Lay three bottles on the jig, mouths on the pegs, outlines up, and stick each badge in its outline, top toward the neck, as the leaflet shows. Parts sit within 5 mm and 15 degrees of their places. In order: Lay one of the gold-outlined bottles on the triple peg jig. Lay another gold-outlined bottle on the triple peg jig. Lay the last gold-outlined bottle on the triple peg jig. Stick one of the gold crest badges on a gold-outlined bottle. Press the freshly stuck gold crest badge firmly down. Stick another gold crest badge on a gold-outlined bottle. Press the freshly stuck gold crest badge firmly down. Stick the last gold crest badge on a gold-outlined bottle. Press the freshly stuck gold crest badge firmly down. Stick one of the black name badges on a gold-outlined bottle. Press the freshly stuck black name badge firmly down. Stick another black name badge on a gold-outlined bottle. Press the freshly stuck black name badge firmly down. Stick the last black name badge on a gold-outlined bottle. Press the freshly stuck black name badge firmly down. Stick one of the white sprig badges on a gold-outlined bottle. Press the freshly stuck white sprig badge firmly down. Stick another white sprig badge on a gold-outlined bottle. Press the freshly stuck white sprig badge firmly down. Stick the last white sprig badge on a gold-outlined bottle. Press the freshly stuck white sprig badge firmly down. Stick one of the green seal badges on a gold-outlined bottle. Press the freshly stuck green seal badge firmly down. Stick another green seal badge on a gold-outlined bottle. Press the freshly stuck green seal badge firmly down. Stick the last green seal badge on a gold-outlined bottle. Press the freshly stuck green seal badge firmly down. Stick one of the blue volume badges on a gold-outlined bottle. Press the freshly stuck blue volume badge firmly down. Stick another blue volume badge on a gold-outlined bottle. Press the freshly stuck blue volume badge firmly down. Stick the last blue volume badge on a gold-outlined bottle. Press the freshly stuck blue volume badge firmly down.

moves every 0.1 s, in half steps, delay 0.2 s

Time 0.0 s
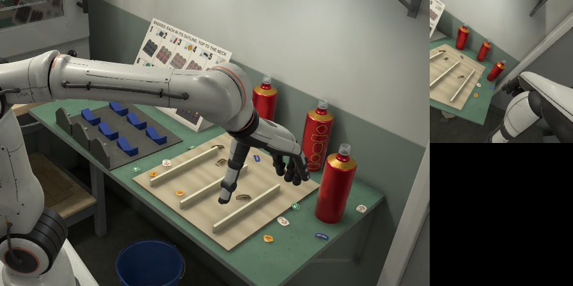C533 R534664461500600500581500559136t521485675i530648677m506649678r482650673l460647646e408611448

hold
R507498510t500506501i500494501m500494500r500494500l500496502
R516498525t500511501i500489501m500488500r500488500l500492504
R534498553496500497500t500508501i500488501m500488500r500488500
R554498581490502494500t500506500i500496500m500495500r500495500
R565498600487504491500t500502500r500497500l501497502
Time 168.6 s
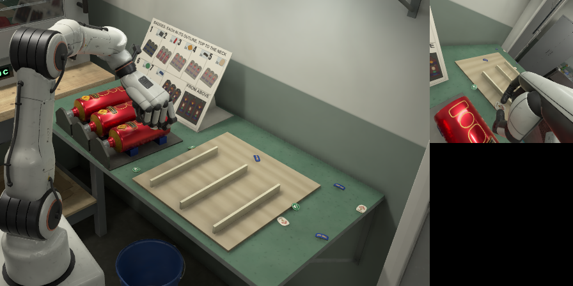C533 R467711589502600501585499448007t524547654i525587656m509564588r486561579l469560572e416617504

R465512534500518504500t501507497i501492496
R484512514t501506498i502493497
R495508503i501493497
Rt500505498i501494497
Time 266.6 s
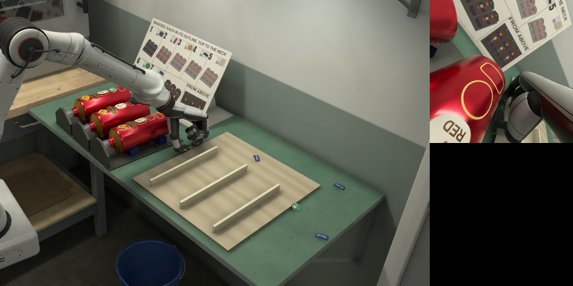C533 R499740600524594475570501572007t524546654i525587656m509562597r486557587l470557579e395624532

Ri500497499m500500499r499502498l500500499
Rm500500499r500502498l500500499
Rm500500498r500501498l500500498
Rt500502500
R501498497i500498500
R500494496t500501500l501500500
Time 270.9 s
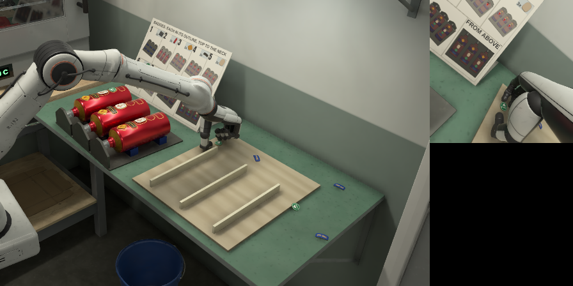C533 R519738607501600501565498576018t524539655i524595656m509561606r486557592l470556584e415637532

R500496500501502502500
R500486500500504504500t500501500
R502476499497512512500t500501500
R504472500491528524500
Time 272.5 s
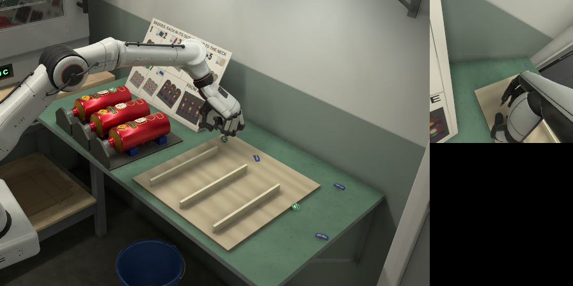C533 R520727607490599500596510473019t524538655i524596656m509561606r486557594l469556585e414645546

R496512497499508494500
hold
hold
hold
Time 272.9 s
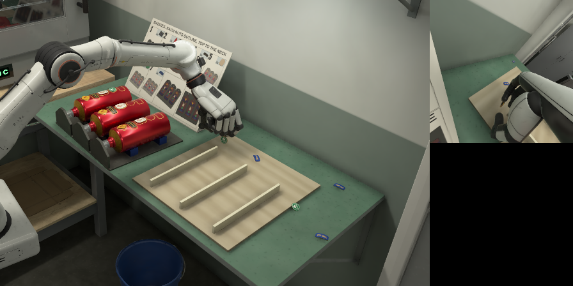C533 R521728607501600500590499457019t524538655i524596656m509561606r486557594l469556585e411644548

R499498498
hold
hold
R499498498500502500500
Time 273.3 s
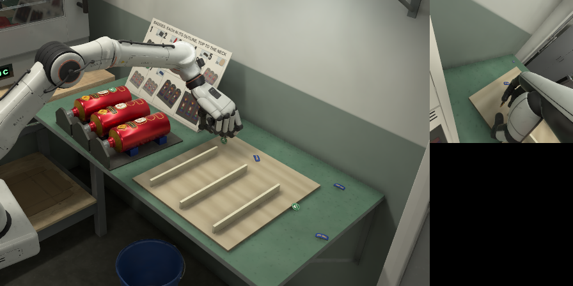C533 R521729607502600500590499457019t524538655i524596656m509561606r486557594l469556585e411644548

hold
R497490495
R493476486
R486450471
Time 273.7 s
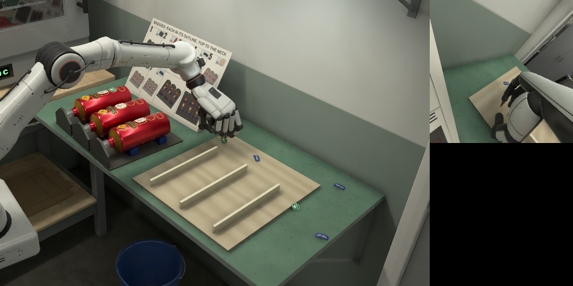C533 R521729607501600500590499456019t524538655i524596656m509561606r486557594l469556585e412645549

R480424458
R478412453
R477418456
R480434463
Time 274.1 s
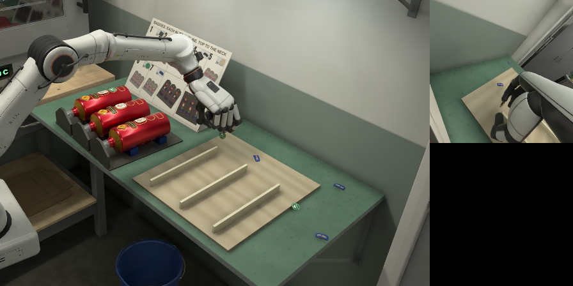C533 R518719602502600500590498457019t524538655i524596656m509561606r486557594l469556585e407637544

R488456475
R493478486
hold
hold
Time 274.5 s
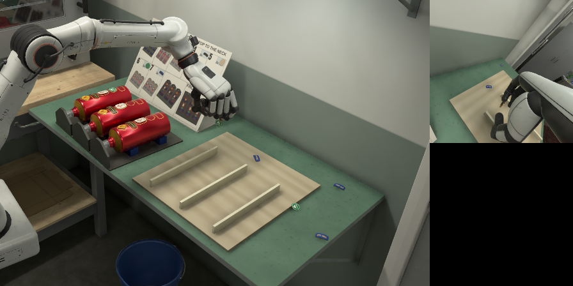C533 R514704594502600500590498457019t524538655i524596656m509561606r486557594l469556585e402630537

hold
R499498498
hold
hold
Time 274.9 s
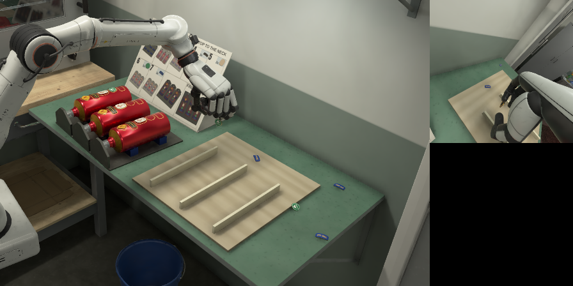C533 R514704594501600500590499456019t524538655i524596656m509561606r486557594l469556585e402629537

R502506499500498500500t500505500i500495500
R507516501
R516530506500496500500
R522542509500494500500i500497500
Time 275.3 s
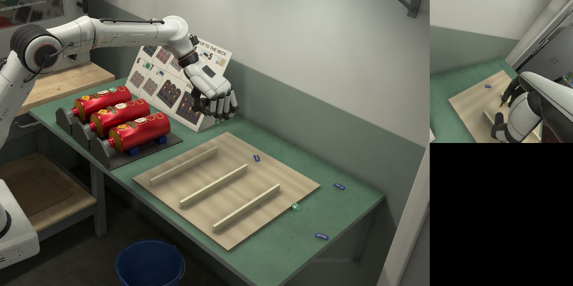C533 R515705594501600499590499457016t524540655i524593656m509561606r486557594l469556585e402630537

R525552510500492500500t500501500
R527552510501492497500t500501500i500498500
R527552511501492497500t500499499i500498499m500501499r500500499
R527552511502492499500t501503498i501495498m500500496r500500497l501500497
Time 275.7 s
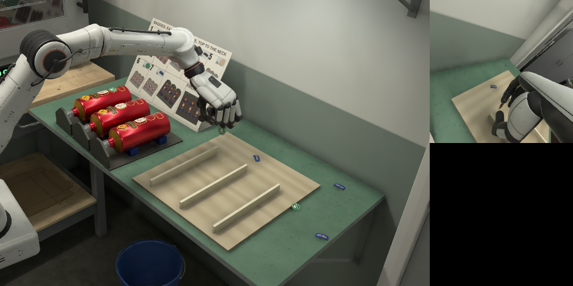C533 R520715596501600499592499462011t524543655i525590657m509561606r486557594l469556585e406634540

R527552510502492499500t501500500i500499500m499500500r499500500l501500500
R524546509501494497500t500503500i500498500m500500499r500500499l501500499
R515536508501496497500t500500501i500502501m500500502r500500502l500500502
R509526509r500500501
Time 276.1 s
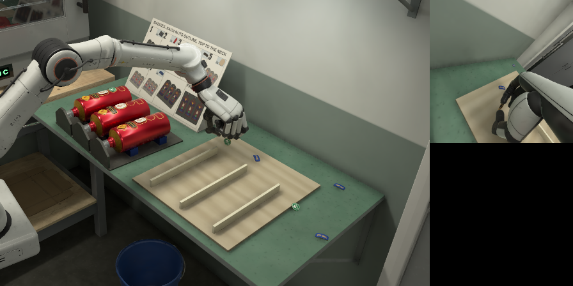C533 R526727599501600499594499467008t525545654i525587656m509561604r486557593l470556584e411640543

R507518510
R507514510
R507512510
R509512509t500503500i500498500
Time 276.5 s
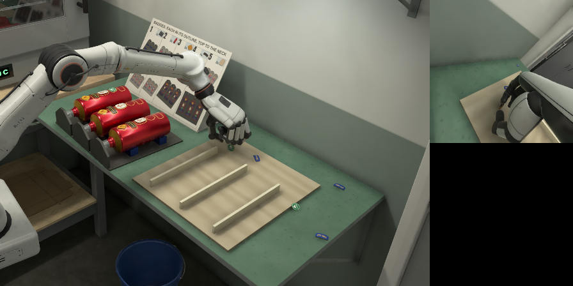C533 R528733601501600499595498468009t525545654i525588656m509561605r486557594l470556585e414644545

R512508507t500505500i500495500
R513508505
R517506499i500495500
R518504496t500502500i501495500
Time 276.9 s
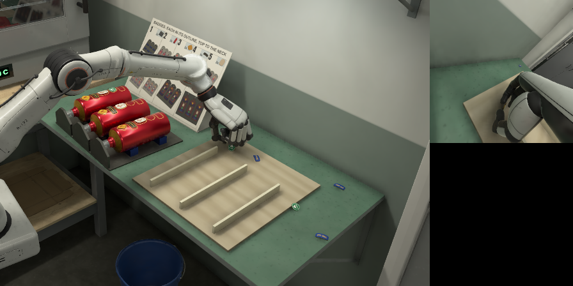C533 R531736603501600499595498468004t525549654i525586656m509561605r486557594l470556585e417648547

R517500494t500502500
R515500495t499503500
R513500494t500501499i500498499
R506498495t501506497i501493497m500500497r500500497l500500497
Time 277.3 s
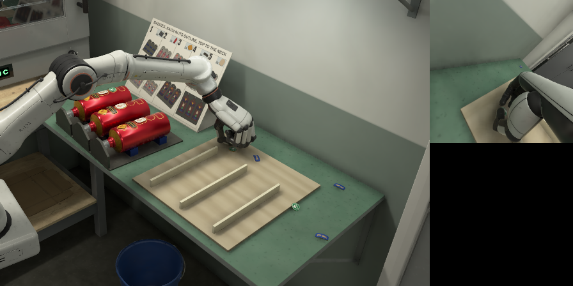C533 R535737603501600499595498468000t525551654i526580657m509561605r486557594l470556585e419652547

R503496496t500499500i499499500m500501501r500499500l500499500
Rt500503499i500497499m500500499r500500498l501500498
Rt499499502i499504502m499500502r500500502l501500501
hold
